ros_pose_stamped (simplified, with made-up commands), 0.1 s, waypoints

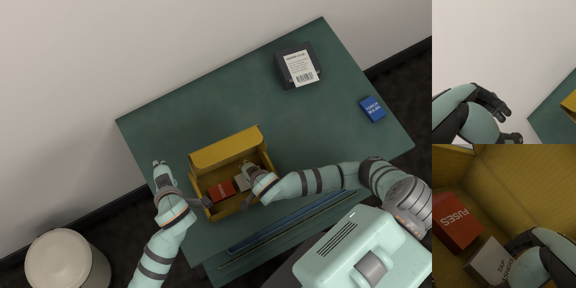R 428 -129 797, 0 0 -100, 94 -34 0, 49, tips 13 8 104, 18 69 105, 3 70 105. L 513 78 1097, 27 -15 -95, -90 31 -31, 27, tips 13 -20 104, 17 -59 105, 4 -59 105. Base. Camera 55 253 2469, 29 -22 -93, -70 -72 -5
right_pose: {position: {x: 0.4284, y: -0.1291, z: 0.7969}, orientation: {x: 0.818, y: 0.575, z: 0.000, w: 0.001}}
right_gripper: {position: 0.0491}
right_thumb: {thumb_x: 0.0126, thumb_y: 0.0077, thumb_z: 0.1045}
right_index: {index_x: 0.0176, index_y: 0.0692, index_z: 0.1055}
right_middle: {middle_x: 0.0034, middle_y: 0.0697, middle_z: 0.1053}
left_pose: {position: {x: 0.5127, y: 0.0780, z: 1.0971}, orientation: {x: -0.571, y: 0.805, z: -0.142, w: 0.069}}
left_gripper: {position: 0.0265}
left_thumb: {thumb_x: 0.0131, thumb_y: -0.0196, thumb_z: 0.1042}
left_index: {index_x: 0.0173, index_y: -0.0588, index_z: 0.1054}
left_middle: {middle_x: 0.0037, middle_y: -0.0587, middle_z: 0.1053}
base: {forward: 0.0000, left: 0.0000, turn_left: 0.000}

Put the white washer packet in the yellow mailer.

right_pose: {position: {x: 0.4284, y: -0.1306, z: 0.7974}, orientation: {x: 0.818, y: 0.575, z: 0.000, w: 0.001}}
right_gripper: {position: 0.0345}
right_thumb: {thumb_x: 0.0140, thumb_y: 0.0241, thumb_z: 0.1028}
right_index: {index_x: 0.0169, index_y: 0.0586, index_z: 0.1045}
right_middle: {middle_x: 0.0037, middle_y: 0.0632, middle_z: 0.1043}
left_pose: {position: {x: 0.5129, y: 0.0776, z: 1.0972}, orientation: {x: -0.571, y: 0.805, z: -0.142, w: 0.070}}
left_gripper: {position: 0.0256}
left_thumb: {thumb_x: 0.0130, thumb_y: -0.0199, thumb_z: 0.1041}
left_index: {index_x: 0.0176, index_y: -0.0596, index_z: 0.1051}
left_middle: {middle_x: 0.0037, middle_y: -0.0583, middle_z: 0.1048}
base: {forward: -0.0001, left: 0.0007, turn_left: 0.000}
